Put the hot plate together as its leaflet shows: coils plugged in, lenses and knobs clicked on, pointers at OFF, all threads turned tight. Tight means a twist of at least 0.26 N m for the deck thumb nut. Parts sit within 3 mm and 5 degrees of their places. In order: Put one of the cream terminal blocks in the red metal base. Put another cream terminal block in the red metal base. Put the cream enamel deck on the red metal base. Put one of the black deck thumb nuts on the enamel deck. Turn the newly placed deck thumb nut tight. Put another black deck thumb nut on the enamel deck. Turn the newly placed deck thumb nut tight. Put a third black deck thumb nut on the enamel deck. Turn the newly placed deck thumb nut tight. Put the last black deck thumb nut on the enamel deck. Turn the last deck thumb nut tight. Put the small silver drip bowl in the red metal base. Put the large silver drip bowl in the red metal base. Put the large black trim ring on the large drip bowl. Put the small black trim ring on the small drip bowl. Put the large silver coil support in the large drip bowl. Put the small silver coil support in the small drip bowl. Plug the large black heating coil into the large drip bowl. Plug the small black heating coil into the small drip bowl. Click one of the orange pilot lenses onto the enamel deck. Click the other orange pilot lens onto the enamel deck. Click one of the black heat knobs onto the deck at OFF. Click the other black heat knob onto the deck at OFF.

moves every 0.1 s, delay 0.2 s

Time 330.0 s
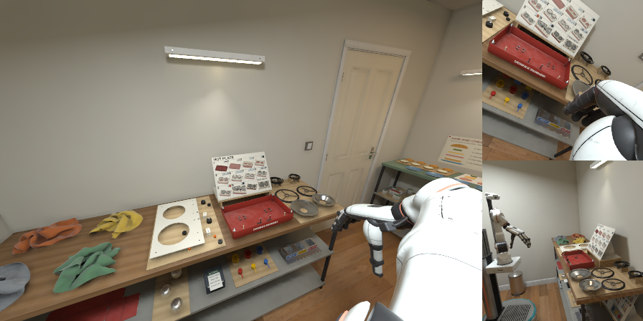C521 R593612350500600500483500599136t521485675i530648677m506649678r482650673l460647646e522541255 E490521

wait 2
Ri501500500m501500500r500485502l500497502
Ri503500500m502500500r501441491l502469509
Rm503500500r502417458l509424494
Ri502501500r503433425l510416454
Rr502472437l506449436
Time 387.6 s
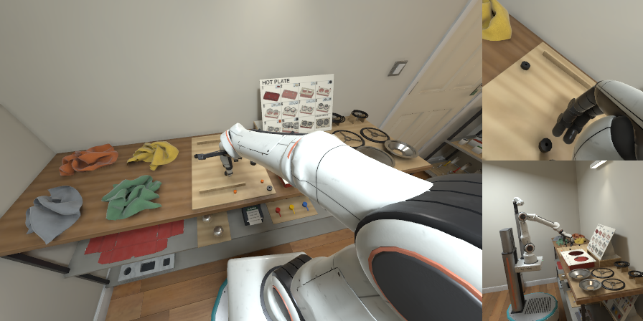C545 R485637375500600501478499598036t522538676i534595678m509595678r486557594l469555585e539531258 E495545

hold
R497506504
R494512508500499500500
R494517508
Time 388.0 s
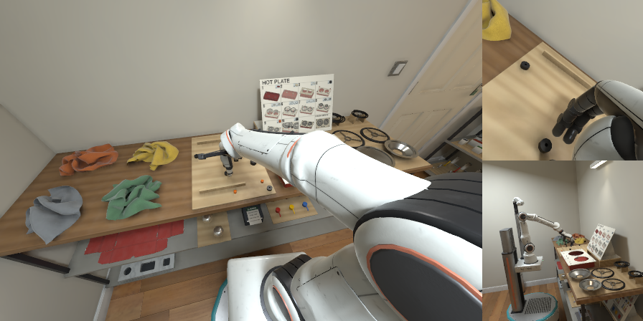C545 R485637375500600501478499598036t522538676i534595678m509595678r486557594l469555585e538531258 E495545

R496519505
R499518502
R500515500
R501508499
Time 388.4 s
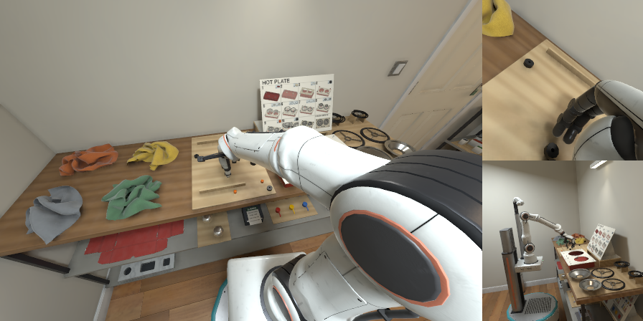C545 R482644378501600500477500597036t522538676i534595678m509595678r486557594l469555585e535531265 E495545

R501502499
Rt500504500i500495500m500496500
hold
Ri500494500m500496500
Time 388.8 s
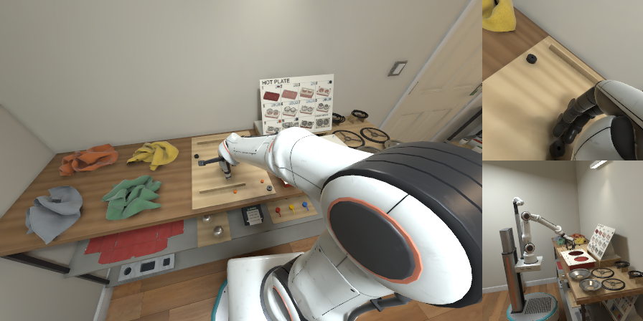C545 R482648378500600500477500597035t522538676i533595678m509595678r486557594l469555585e534531267 E495545

R501502500t500505500i500495500m500496500
Ri500495500m500496500
Rt500505500i500494500m500496500
Rt500506500i500494500m500496500
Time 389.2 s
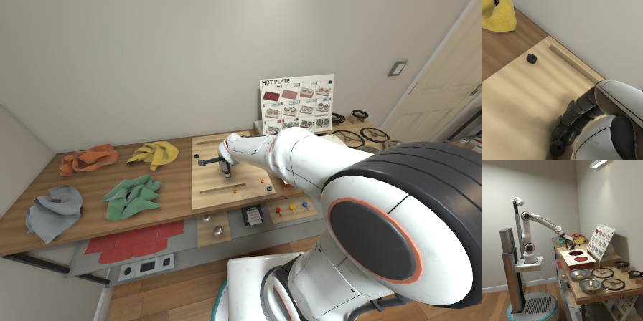C545 R482648378500600500477500597028t521540677i534588678m509590678r486557594l469555585e534531267 E495545

Rt500507499i500494499m500496500
Rt500508499i500494499m500495500
Rt500509499i500495500m500495500
Rt500503499i500501500m500495500
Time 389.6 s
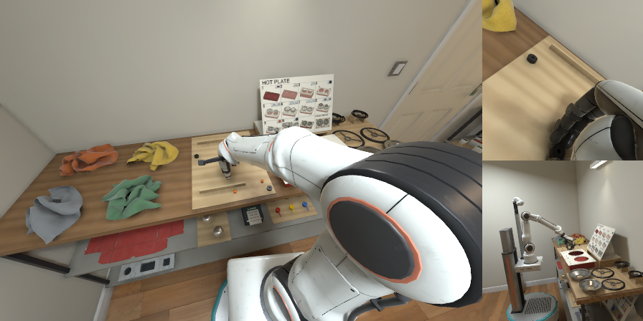C545 R482648378500600500477500597019t521542677i534580678m509584678r486557594l469555585e534531268 E495545

Rt501511497i499498499m500498498r500500498l501500498
Rt502520494i498494497m500494496r500500496l501500496
Rt502527492i498490496m500492495r500500496
R502495500m500490496r500500496l501501496
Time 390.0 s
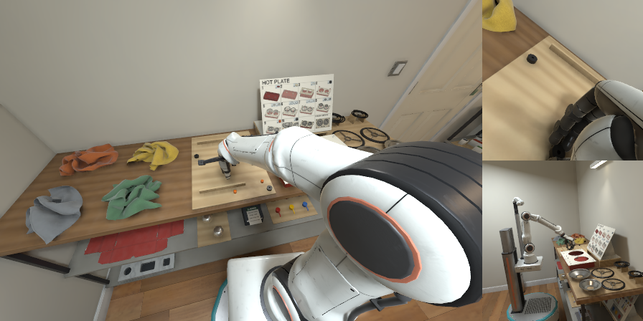C545 R482648378500600500477500597016t521543677i534579678m509582678r486557593l470556584e534531268 E495545

R503483501t502524493m499490496r500500496l501501496
R511470504i497490496r500500496
R526464508t503522493m499489495r500501496l500501497
R538465512i498489496r499501496l500501497
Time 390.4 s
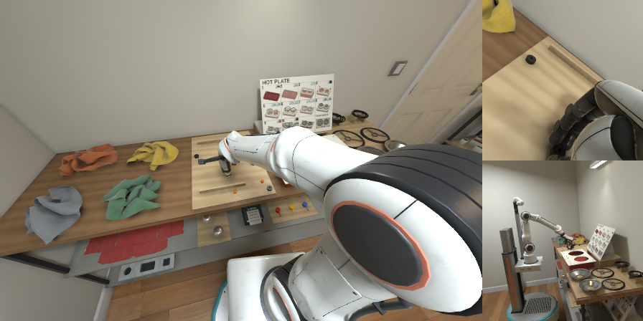C545 R483643379500600500477500597013t521546676i534579678m509583678r486557587l470557578e536531264 E495545

R543467515
R545470516i498489496r499501496l500501497
R546475516
R549480517
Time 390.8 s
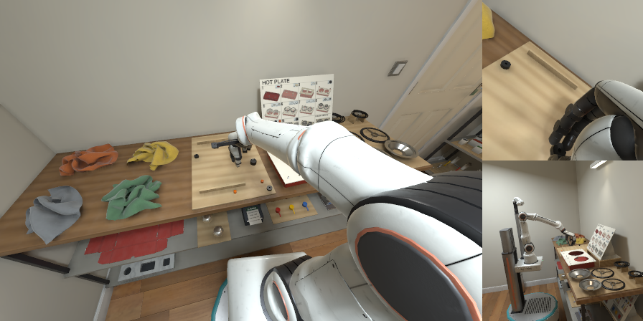C545 R499628385500600501478499597013t521546676i534579678m508583678r486557583l470558575e537531258 E495545

R551484518r500502499l500501499
R551489518
R552493518
R552498518r500502499
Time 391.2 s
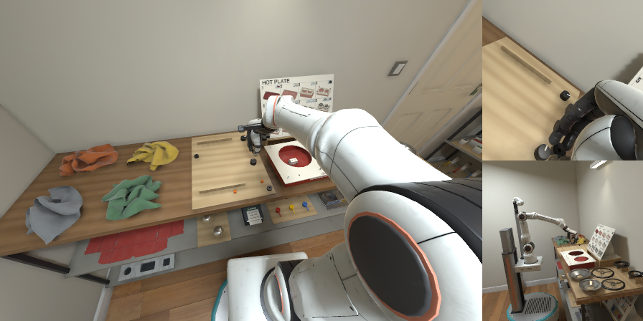C545 R521620392500600500478500597013t521546676i534579678m508583678r486559580l469559573e536531261 E495545

R553499518
R552500518
R553500518
R552500518
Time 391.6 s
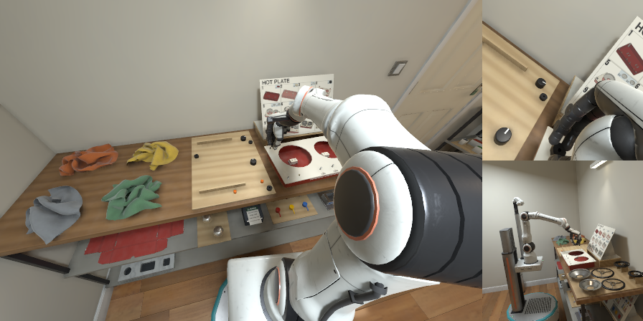C545 R543619400500600500478500597013t521546676i534579678m508583678r486561580l469559572e538531272 E495545

R552500518
R552500518
R553499518
R552499517
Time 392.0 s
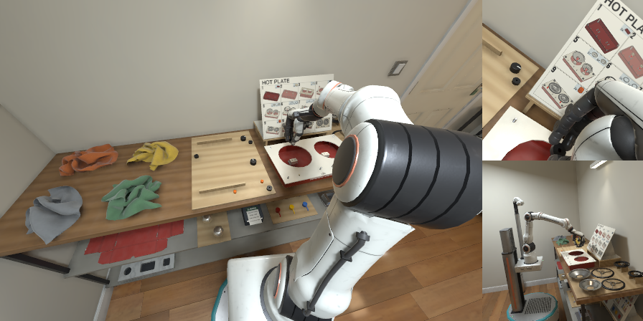C545 R567619409500600500478500598013t521546676i534579678m508583678r486561580l469559572e544534285 E495545

R552500517
R551501518
R551502518
R552503518
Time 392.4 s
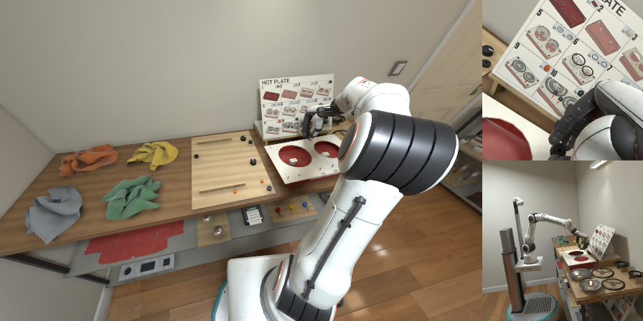C545 R590619417500600499478501598013t521546676i534579678m508583678r486561580l469559572e555540297 E495545

R552504517
R552505517
R550506517
R544506515
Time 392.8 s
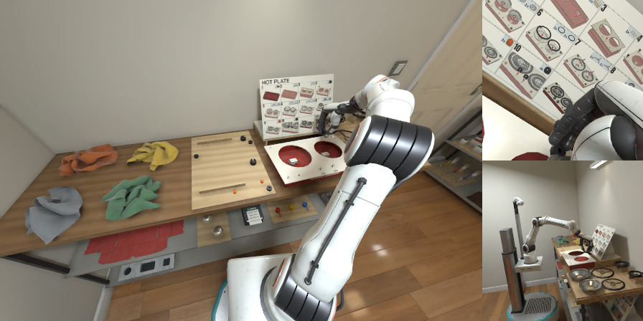C545 R613621425500600499478501598013t521546676i534579678m508583678r486561580l469559572e569552310 E495545

R538506513
R524504508
R509501503
hold
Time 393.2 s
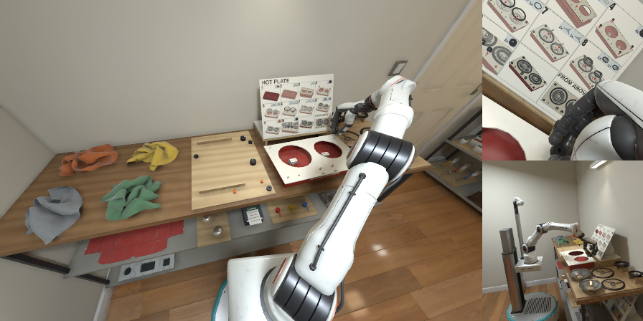C545 R631625431500600499478501598013t521546676i534579678m508583678r486561580l469559572e580568320 E495545

hold
hold
hold
hold
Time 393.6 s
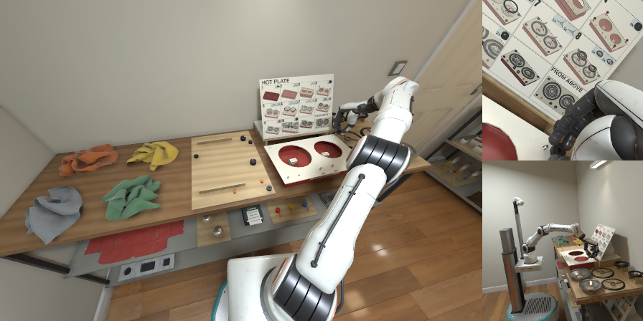C545 R632625432501600500478500598013t521546676i534579678m508583678r486561580l469559572e580568320 E495545

R498498499
Rt504521494i497488496m500488495
hold
hold
hold
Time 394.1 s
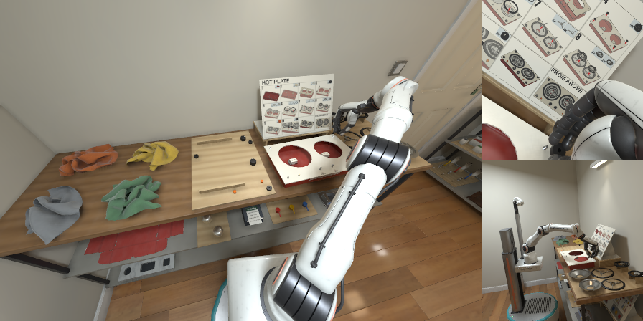C545 R632625432501600500478500598013t522545677i534578678m509582678r486561580l469559572e580568319 E495545

R495504504
R491509508
R492512507
R496510502
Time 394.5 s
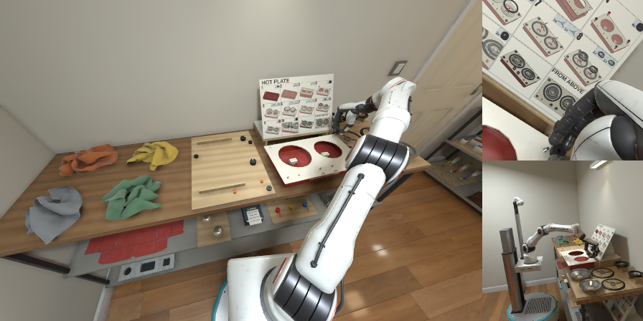C545 R630627434501600500478500598013t522545677i534578678m509582678r486561580l469559572e580569321 E495545

R498507500500500500500
R498503500
R498502499
R498502499
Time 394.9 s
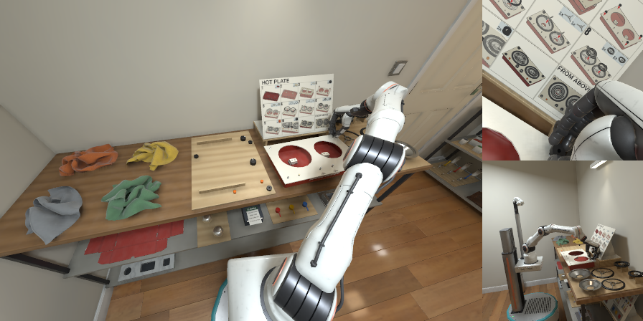C545 R629630435501600499478501598013t522545677i534578678m509582677r486561580l469559572e579569321 E495545

R499502498
hold
R500503498
R501503499
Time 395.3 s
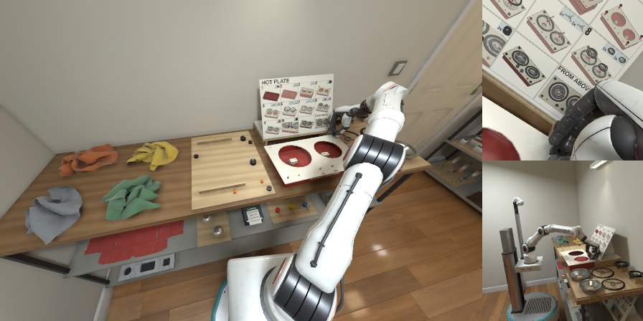C545 R629630435501600500478500598013t522545677i534578678m509582677r486561580l469559572e579568321 E495545

R500503500
R498503501
R498503500
R498503498
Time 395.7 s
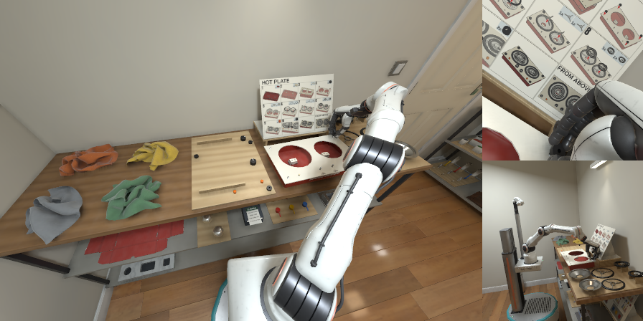C545 R629630435501600500478501598013t522545677i534578678m509582677r486561580l469559572e579569322 E495545

R499504498
R500505498
hold
R500501499t502523493m499491496
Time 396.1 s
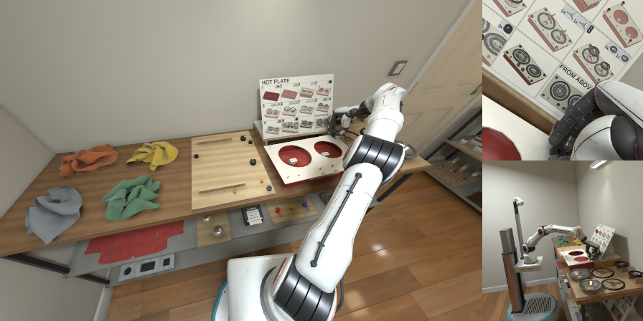C545 R629632435500600499478501598013t522545677i534578678m509581677r486561580l469559572e579569321 E495545

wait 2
Rt501512497i499495498m500495498
Rt501500500i500499500m501500500
Rt500499500i500501500m500501500
Rt500499500i500502500m500501500
Rt500499500i500502500m500502500
Rt500498500i500503500m500503500
Rt500496500i500510500m500506500r500497504l501497503
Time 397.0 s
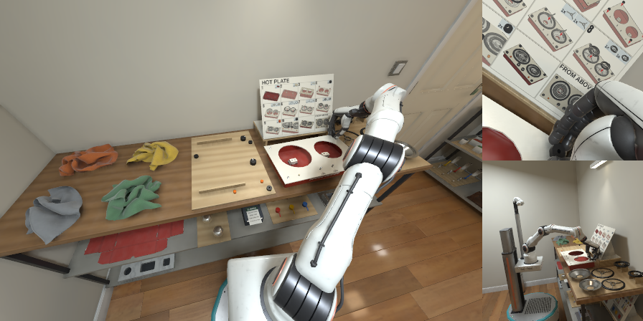C545 R629632435501600500478501598017t522542677i534579678m509583678r486561580l469559572e579569321 E495545

Rt500498499i499511499r500495505l500498504
Rt500501499i499506500r500500507l501498508
Rt500504499r500499505l501499506
R494498494l501500503
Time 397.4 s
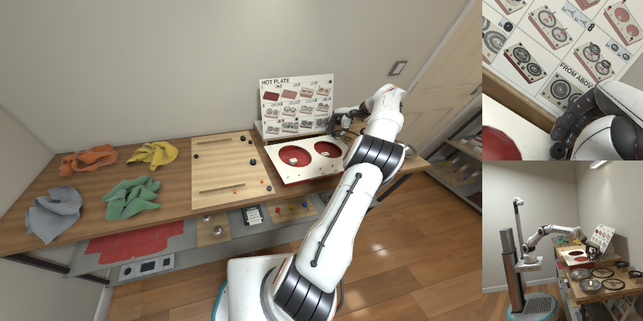C545 R629632435501600499478501598029t522539677i534590677m509589678r486557584l469557576e579569321 E495545

R484499486r500500503l500500502
R491498487r500500503l500500502
R514499497r500500503l501499504
R533500505m500494498r500500503l501500502
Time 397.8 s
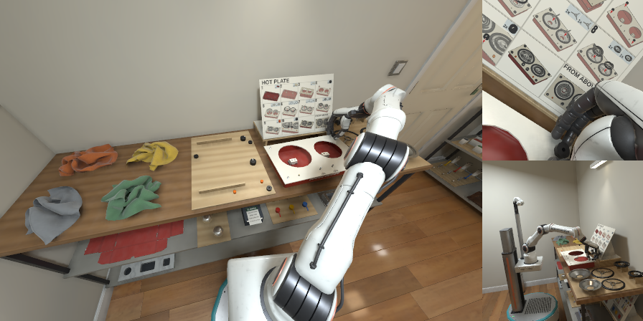C545 R626632432501600500478501598026t522543676i533590678m509592678r486557589l469556581e577564318 E495545

R524501510m500493498r500500503l501500501
R504500513m500498499
R481499508i500496499m500501500
R469498498i500499500
